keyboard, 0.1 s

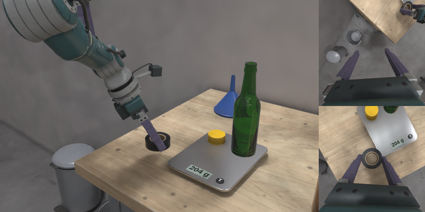R -20 380 650, 41 90 13, 28 1 -96, 60. L -205 173 881, 12 99 -10, 6 -11 -99, 80. Camera 446, -1 41 91, 100 4 0

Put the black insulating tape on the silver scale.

R> d22 s4 e2 x10
